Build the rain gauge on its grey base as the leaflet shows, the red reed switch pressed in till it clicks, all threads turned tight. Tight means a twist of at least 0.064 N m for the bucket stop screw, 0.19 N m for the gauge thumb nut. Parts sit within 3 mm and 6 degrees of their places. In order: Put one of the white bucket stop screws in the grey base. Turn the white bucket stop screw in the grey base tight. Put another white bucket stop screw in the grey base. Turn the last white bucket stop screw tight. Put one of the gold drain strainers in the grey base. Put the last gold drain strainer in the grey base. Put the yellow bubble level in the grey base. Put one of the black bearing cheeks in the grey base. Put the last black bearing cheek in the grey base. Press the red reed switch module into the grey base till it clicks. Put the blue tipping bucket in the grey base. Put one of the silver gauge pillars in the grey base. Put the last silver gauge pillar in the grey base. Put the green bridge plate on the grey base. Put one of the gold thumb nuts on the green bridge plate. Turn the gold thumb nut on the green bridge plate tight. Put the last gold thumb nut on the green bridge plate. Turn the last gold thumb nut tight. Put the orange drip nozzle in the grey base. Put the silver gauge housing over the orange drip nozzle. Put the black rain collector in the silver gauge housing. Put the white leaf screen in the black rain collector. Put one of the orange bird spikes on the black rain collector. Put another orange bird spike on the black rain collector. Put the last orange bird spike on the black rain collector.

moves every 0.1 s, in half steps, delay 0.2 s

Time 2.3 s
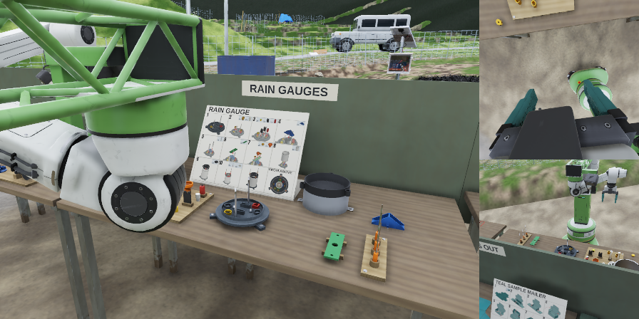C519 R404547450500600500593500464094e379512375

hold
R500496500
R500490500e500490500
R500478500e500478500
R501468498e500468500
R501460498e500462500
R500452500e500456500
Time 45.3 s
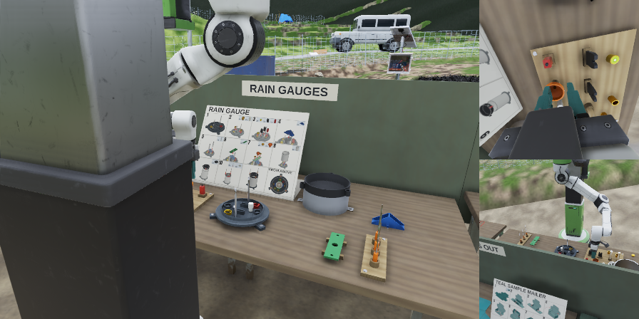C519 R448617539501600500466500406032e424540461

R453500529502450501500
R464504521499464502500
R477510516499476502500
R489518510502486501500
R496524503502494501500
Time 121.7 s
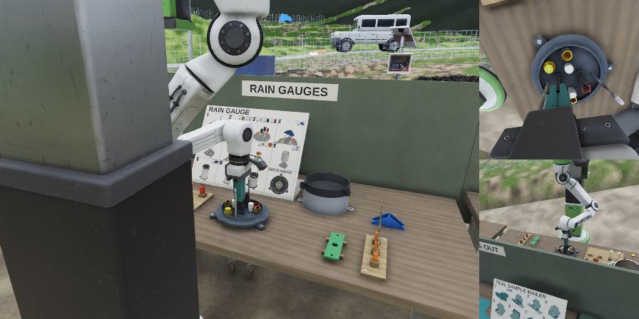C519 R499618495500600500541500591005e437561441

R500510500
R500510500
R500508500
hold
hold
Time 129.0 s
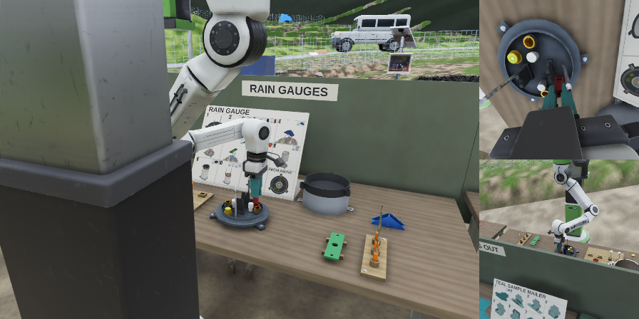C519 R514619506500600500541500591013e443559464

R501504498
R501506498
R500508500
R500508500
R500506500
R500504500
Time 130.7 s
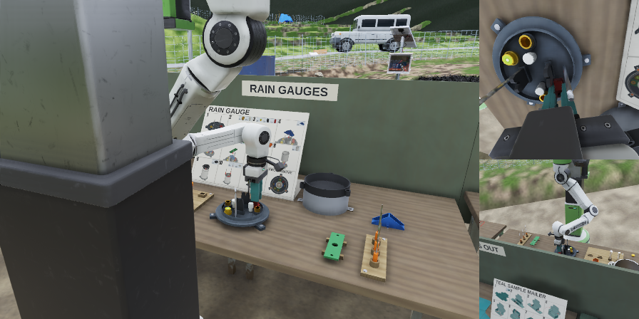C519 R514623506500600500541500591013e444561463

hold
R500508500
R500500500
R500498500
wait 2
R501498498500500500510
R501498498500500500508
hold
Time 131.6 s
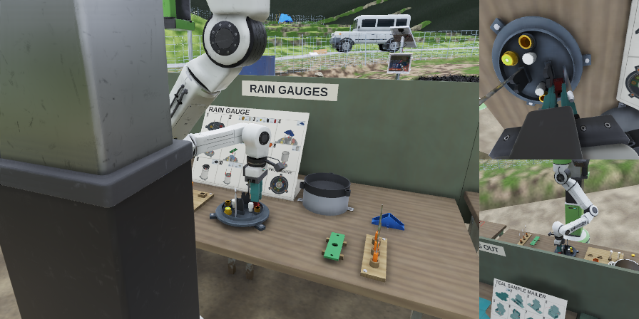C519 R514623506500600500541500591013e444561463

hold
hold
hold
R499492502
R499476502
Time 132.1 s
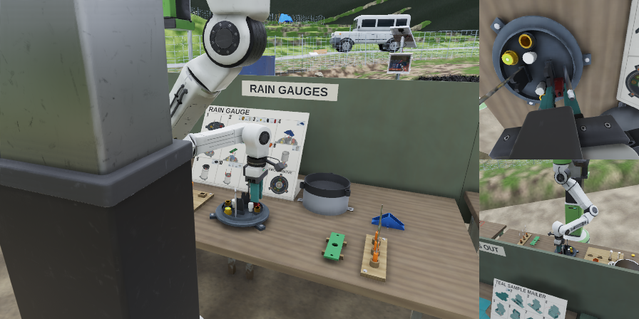C519 R515623506500600500541500591021e444561463

R504458500500504500525
R512442497500512500500e496484527
R528442493500522500500e505482542
R542458491500534500500
R558476489500548500500
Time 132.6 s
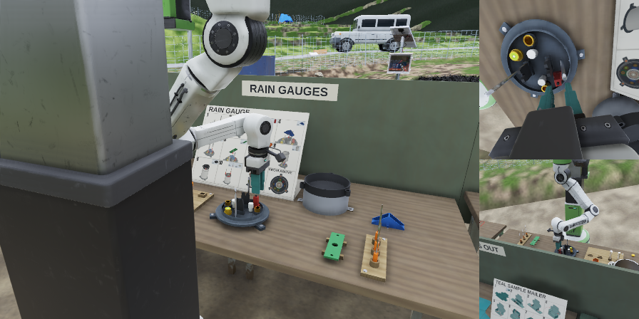C519 R516613506500600500547500588029e443559466

R572490487500560500500
R582498485500566500500
R587500483500570500500
R589498484500574500500e571482575
R589500484500574500500e576478573
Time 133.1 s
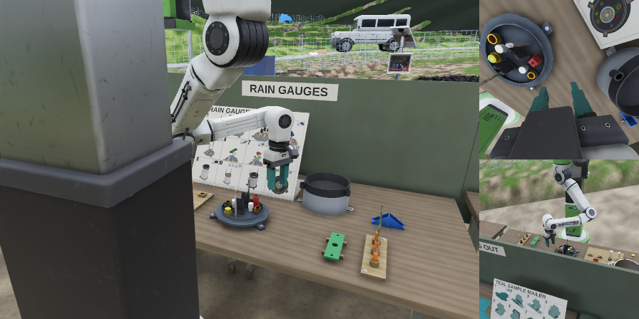C519 R535609503500600500584500554046e452556482

R592500483501572498500e582478565
R590498482501572498500
R590498482500574500500
R588500486500574500500
R589500484499574497500
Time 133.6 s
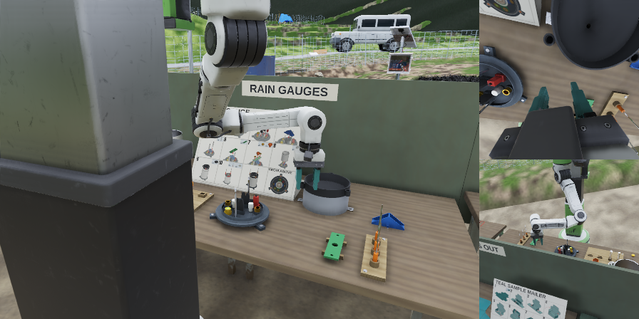C519 R559608498500600500599500488046e474550500

R589498484499574497500e595468533
R590498482500574500500
R589498484500572500500
R589498484501572498500
R589500484501574498500
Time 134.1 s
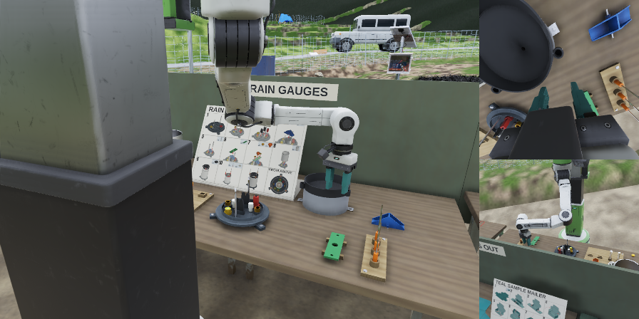C519 R584608494499600500568500427046e500543510

R589498484500574500500e595468496
R589498484498574499500e593468490
R586500485499572497500e587472483
R582502485501568498500
R572508487501560498500
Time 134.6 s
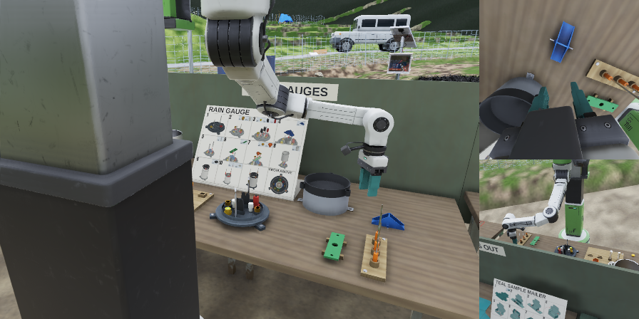C519 R608608490499600499506499400046e527535509

R558522489501548498500
R541542493500534500500
R526558497500522500500
R512558499501512498500
R503544499
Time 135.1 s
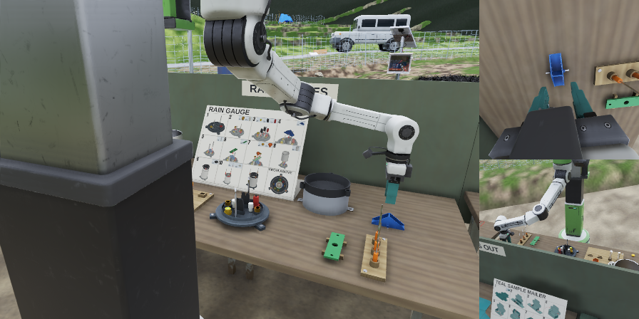C519 R624615487499600500462499408046e545533501

R501526498
R500512500
hold
hold
R500500500
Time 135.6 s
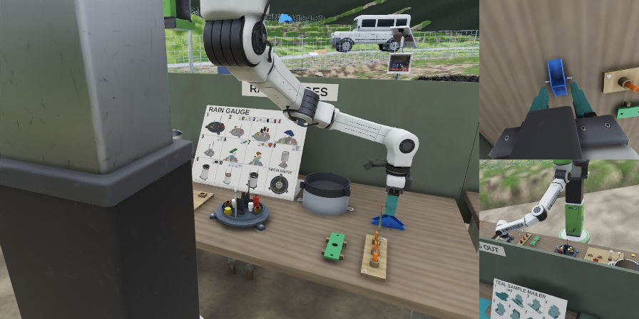C519 R625624487500600500459500409046e547538496

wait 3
R500516500
R502532501
R500538500500502500500
R500534500500502500482e510508487
R499520502
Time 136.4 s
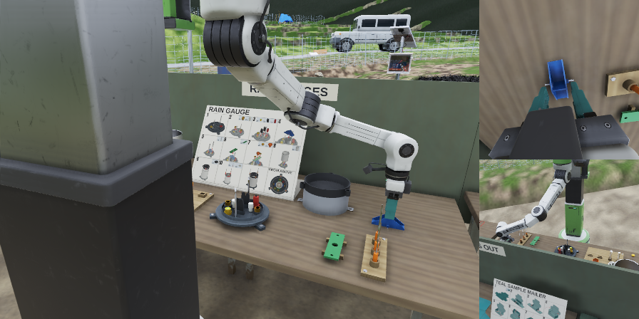C519 R625628487500600500459500409046e548539495

hold
hold
hold
hold
R499498497
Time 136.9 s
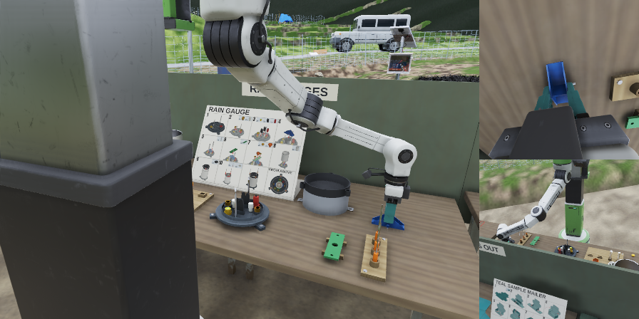C519 R625632487500600500458500409031e549540493

R497486496500500500495
R493474497
R477474493
R456482486
R431484477
R412482472
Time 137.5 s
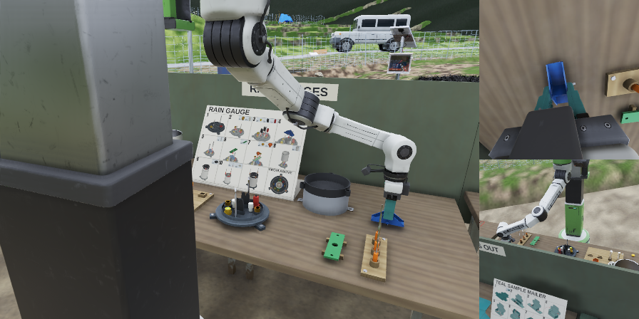C519 R623628486500600500458500409031e546539496

R394480471e411500545
R384478470e404496541
R377476476e397496536
R374476486e393492532
R373476498e390484528
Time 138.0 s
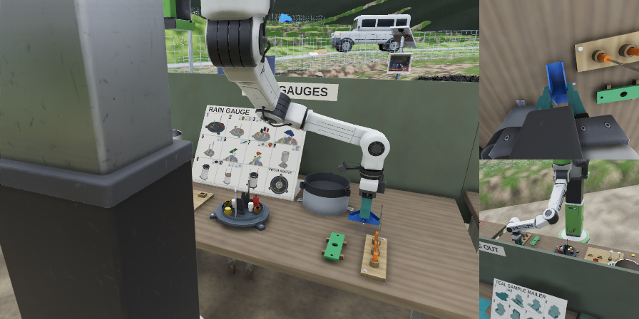C519 R598623479501600500458501409031e524540507

R375476508e385476524
R376476520e381468518
R376476529e380458512
R379476536e376450506
R381476542e376442497
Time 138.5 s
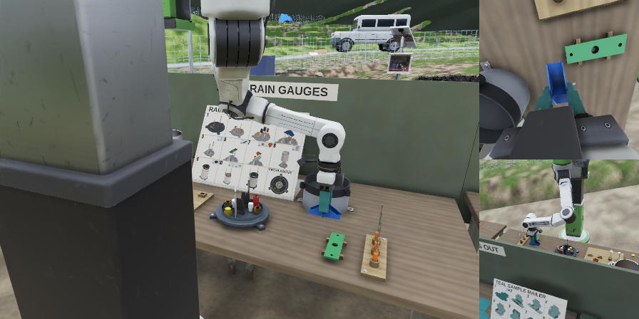C519 R565616479500600500458500409031e493535514

R382476544e376438486
R381476546500498500500e379430477
R381478546
R385478543
R396478538
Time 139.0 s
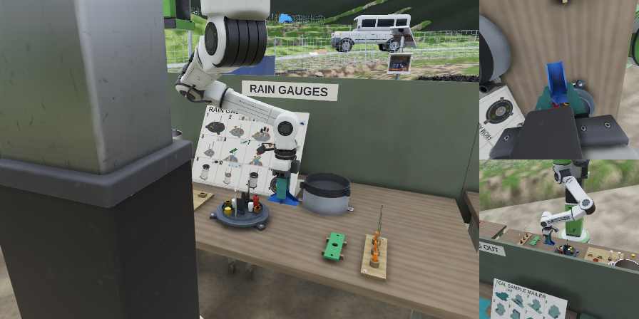C519 R532610490500600500459500409031e459519512

R411482536e413464440
R429488529e424500431
R449494520e444514441
R470508512e470516464
R487520505e494514489
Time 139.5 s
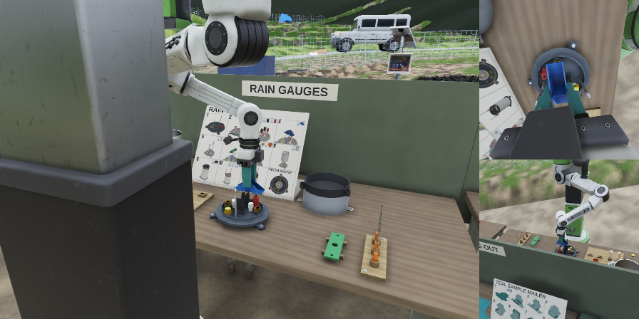C519 R506605500500600500459500409031e434507497

R497524501e503514499
R500520500
R500512500
R500506500
R500502500
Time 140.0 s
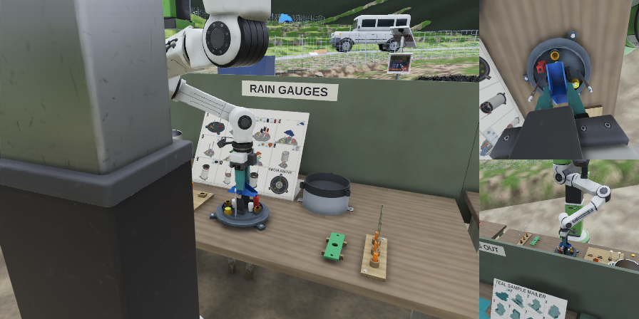C519 R502609501500600500459500409031e430511493

hold
hold
R500502500501500503500
R500506500504500506500
R500508500503498508500
R500510500
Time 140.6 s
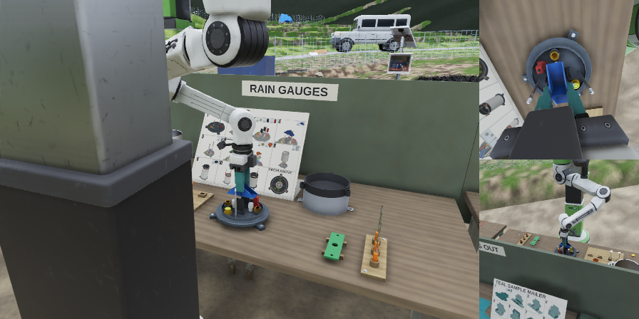C519 R502611501500600500459500409031e431512493

R500510500
R500510500
R500508500
R501510498
R501510498
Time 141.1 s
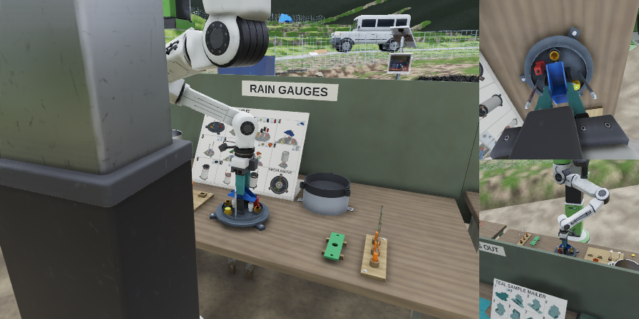C519 R502613501496600502460500408031e433514494

R500510500
R500508500
hold
hold
R500500500
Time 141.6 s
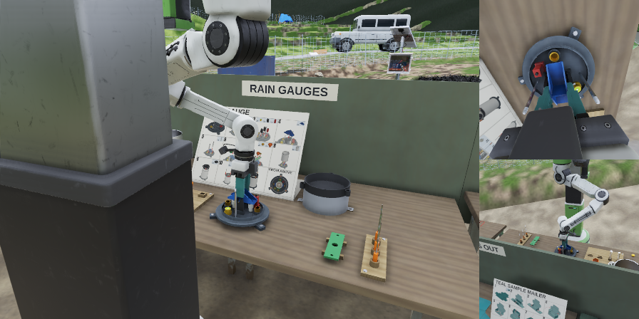C519 R502616501496600502460500408031e433516494

hold
hold
hold
R500500500500500500510
R500500500500500500508
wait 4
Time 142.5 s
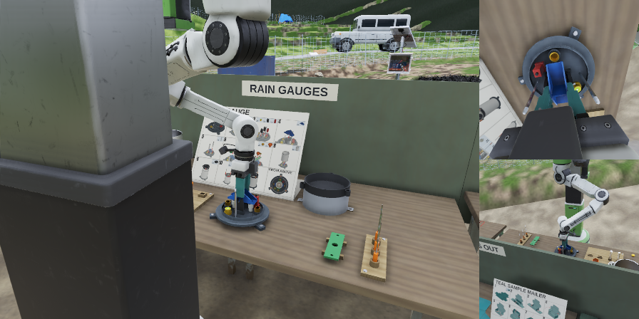C519 R502616501496600501460500409031e433515494

R500492500
R500478500
R498460499
R499440497
R500432500
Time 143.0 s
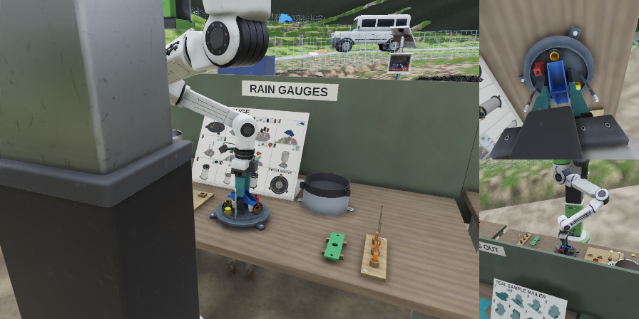C519 R502614502496600502460500409039e433514494

R503444499e484482488
R500464500e483506479
R500484500e489510486
R500496500
hold
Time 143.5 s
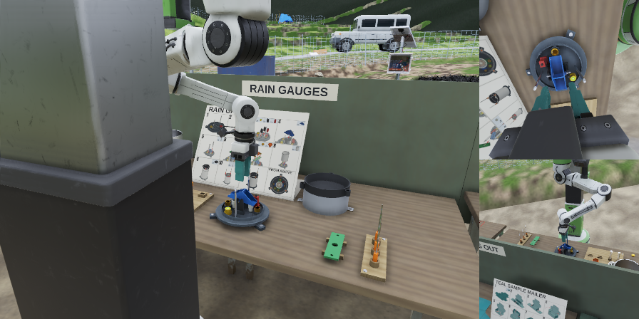C519 R502600501496600502460500408039e429508492

hold
B499501500
B494505500
B486512500
B478518500
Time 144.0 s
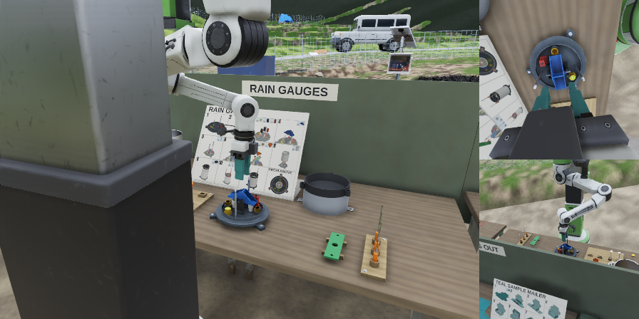C519 R502599501496600501460500409039e428508492

B473523500
B470525500
B468526499
B469526499
B473523500
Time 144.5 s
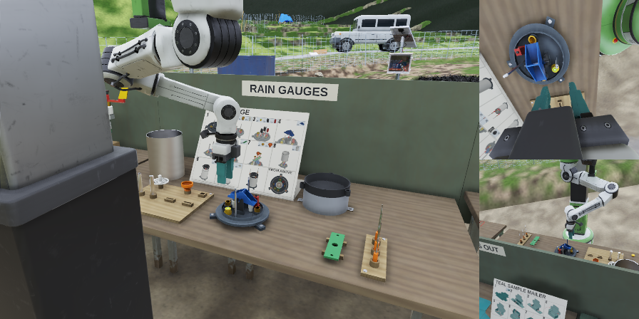C519 R486599492496600501460500408039e414508484

B479518500
B486512500
B493505500
hold
hold
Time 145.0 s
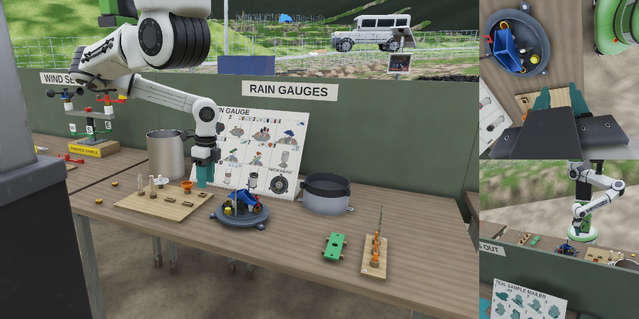C519 R472599485496600502460500409039e399508475

hold
hold
hold
R489500508500500500491
R475500519
R460500534e471506462
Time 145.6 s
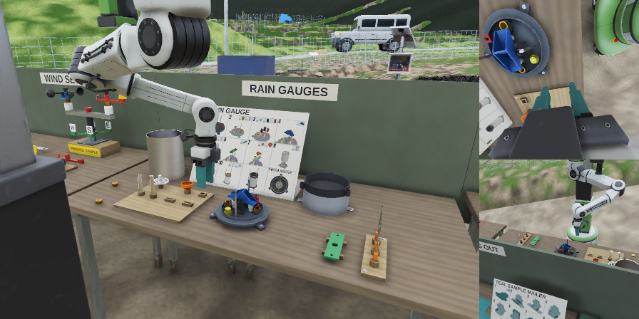C519 R472599485496600501460500409039e399508475

R446502545e463506452
R428504559499500497500e465492453
R417504569e470484460
R409504577e472508452
R406502578501500498500e479512459
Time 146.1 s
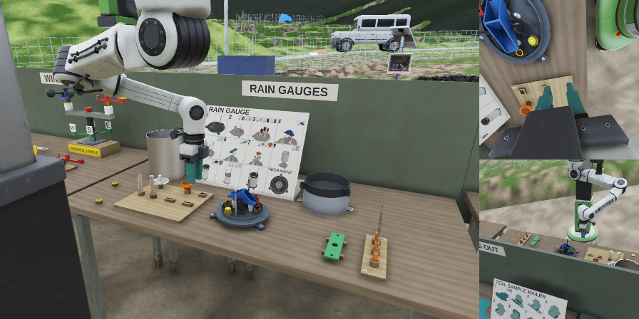C519 R460600495497600501459499409030e392507466

R406504578499500497500
R406504580
R407504576501502498500
R413502572
R425502562
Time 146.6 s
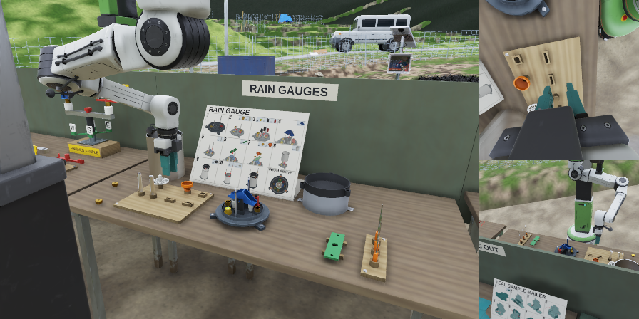C519 R435601516499600500459499409030e388508458

R441504552500500500500e510506516
R457510535e510508516
R474518523e510514511
R489522510e508518506
R496522505e505512503
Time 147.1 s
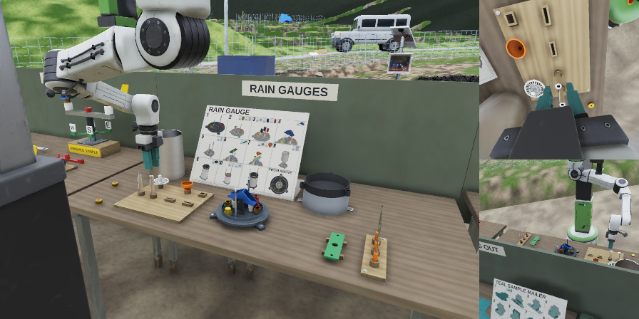C519 R416602531500600499459499409030e389511461

R500516500e504510502
R500508500e502504501
hold
hold
hold
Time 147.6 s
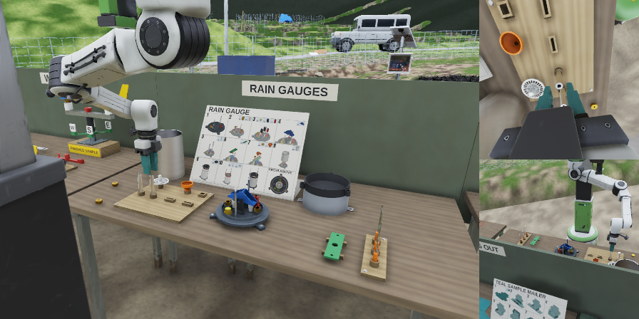C519 R415607533499600500459500409030e391514462

R501510498
R500522500
R500534500
R500540500
R500534500
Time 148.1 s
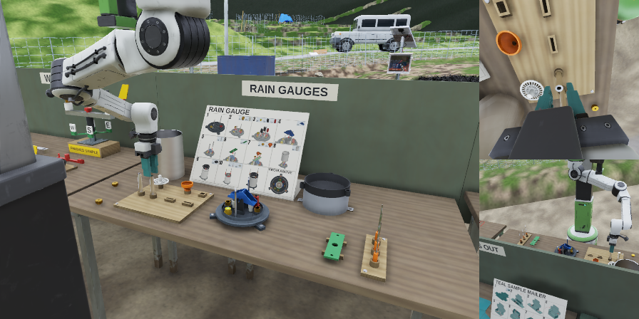C519 R415610533499600500459500409030e392515462

R500524500501500498482
hold
R500502500500500500500
hold
hold
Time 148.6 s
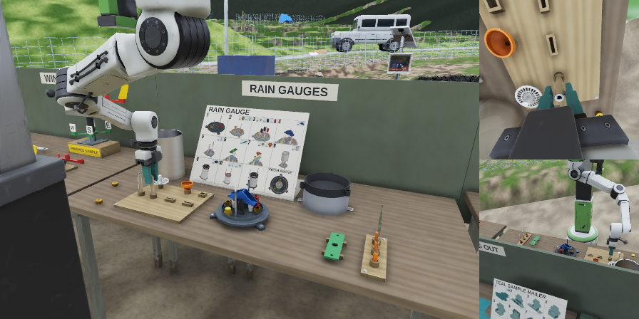C519 R415617533500600500459500409022e394521462

R501500498500500500495
R501498498
R500486500
R500470500e491476500
R505464498
R512466497
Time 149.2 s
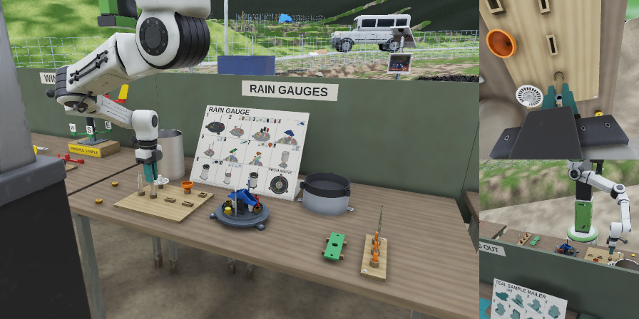C519 R415615533500600500459500409015e393520462

R531472495
R551476491
R576474484
R595468480e509478524
R608464477e514478531
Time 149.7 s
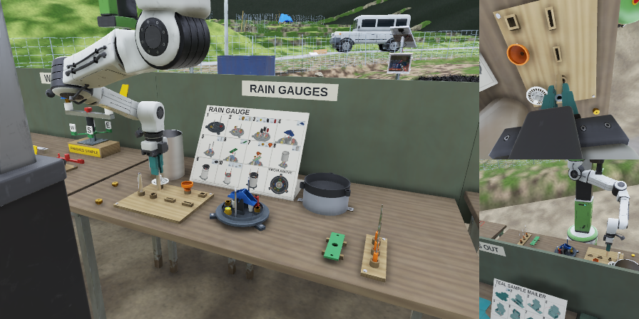C519 R423607531500600500459500409015e392515463

R615464476e522480539
R617462475e528482544
R620460474e534486546
R617460475e541490550
R617462475e549488556
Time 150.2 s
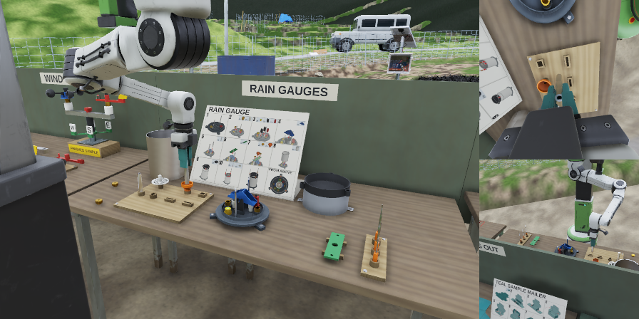C519 R453598525500600500459500409015e396509471

R617462475
R619460476
R615462476
R610464476e572494553
R595470480e567488546
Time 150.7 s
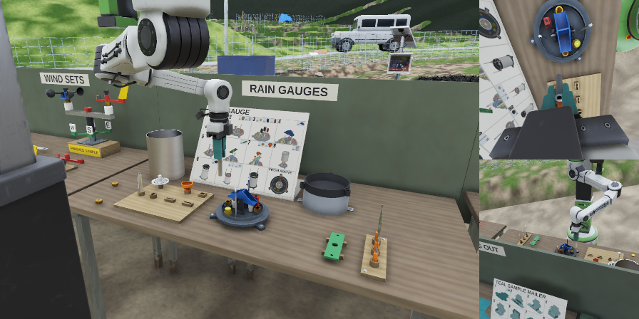C519 R485587519500600500459500409015e410506486

R576476484
R554484488
R537492491
R520508496
R507520499
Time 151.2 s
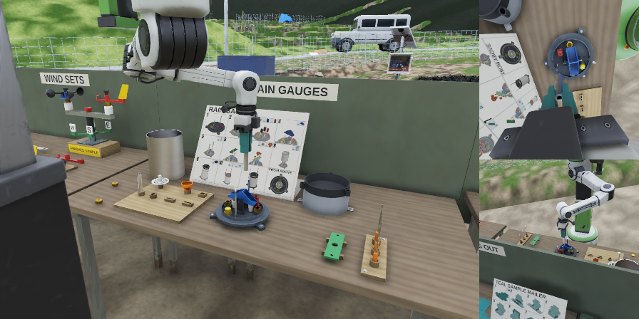C519 R506581514500600500459500409015e426505497

R500524500
R500520500
R500512500
hold
R500502500
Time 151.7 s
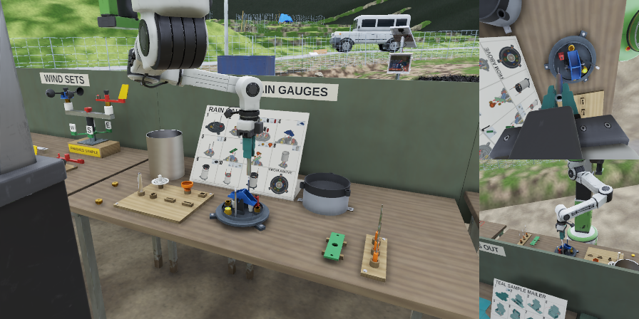C519 R508586514500600500459500409015e429508498

hold
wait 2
R500500500
R499504502
R499508502
R500508500
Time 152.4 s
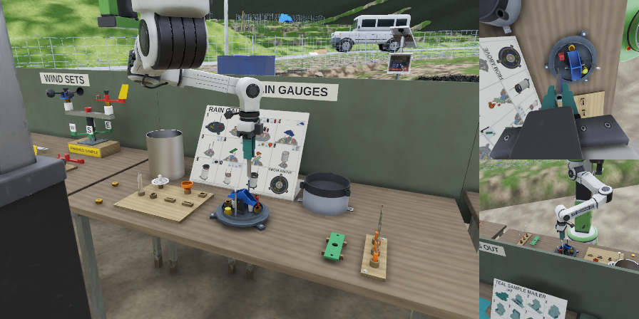C519 R508586514500600500459500409015e429509498

R498508499
R498508499
R500508500
R500508500
R500506500
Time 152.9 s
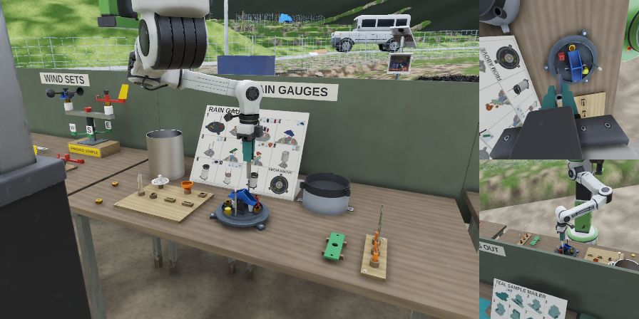C519 R508589514500600500459500409015e429510498

hold
hold
hold
R501514498
R501532498
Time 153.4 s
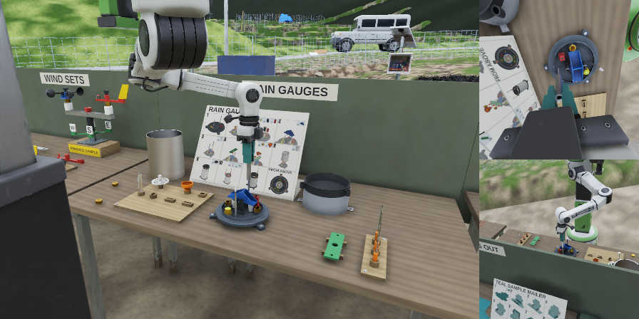C519 R508590514500600500459500409015e429511498

R500550500e510524498
R500560500e511528496
R500566500e511534494
R500564500
R500550500
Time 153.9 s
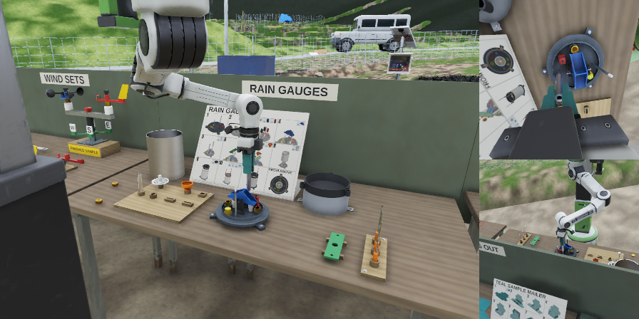C519 R508602514500600500459500409015e431516497

R500536500
R500528500
R500520500
R500510500
hold
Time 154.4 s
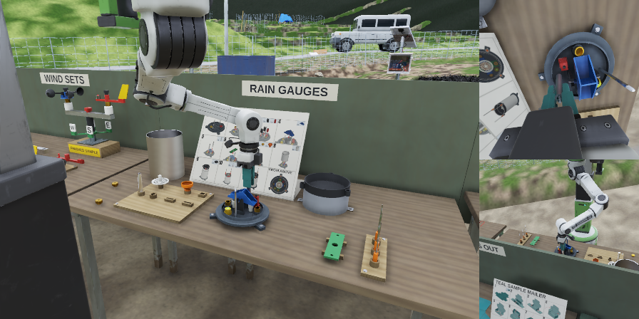C519 R508614514500600500459500409015e433524495

R500502500
hold
R500500500
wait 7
R500500500500500500510
R500500500500500500508
hold
hold
hold
hold
hold
